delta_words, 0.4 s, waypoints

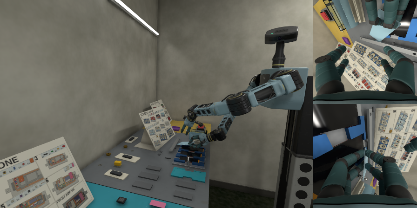R 265 468 1195, -80 47 38, -41 -88 23, 0, tips 19 -6 131, 19 7 131, -19 6 131, -19 -6 131. L 232 349 1209, -5 69 72, -47 62 -63, 83, tips 18 49 131, 19 -49 131, -19 -49 131, -19 49 131. Base. Camera 521, 0 15 99, 100 -2 0

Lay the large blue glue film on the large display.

R right 11 up 19 near 23 tipaway 0t500508496i500489494m500489494r500511494 L left 1 near 1 tipaway 0 open 1t500500500i500499500m500500500r500500500 B500500500
